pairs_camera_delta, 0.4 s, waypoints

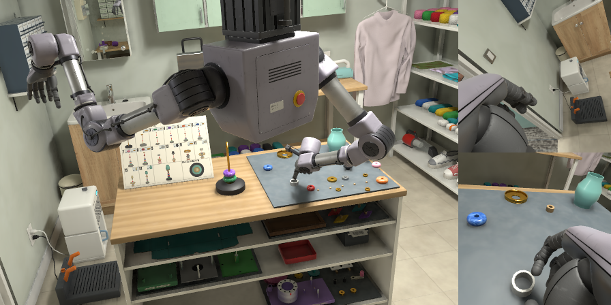R 286 100 1769, -29 82 50, 43 -35 83, 17, tips 16 24 108, 23 68 110, 5 44 74, -11 40 66, -27 38 60. L -599 -172 1401, 8 91 41, 63 27 -73, 96, tips 15 12 123, 26 -105 124, 5 -106 125, -16 -106 122, -40 -102 103. Base. Camera 901, -8 -91 -41

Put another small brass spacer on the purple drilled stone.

R: position x=+93 y=+12 z=-29 rotation rx=+2.4 ry=+26.5 rz=+11.6 grip=-1 thumb thumb_x=+0 thumb_y=+0 thumb_z=+0 index index_x=+0 index_y=+1 index_z=+0 middle middle_x=+0 middle_y=+0 middle_z=+1 ring ring_x=+0 ring_y=+0 ring_z=+0 little little_x=+0 little_y=+0 little_z=+0 | L: position x=+0 y=+0 z=+0 rotation rx=+0.0 ry=-0.1 rz=+0.1 | base forward=+0 left=+0 turn_left=+0.0
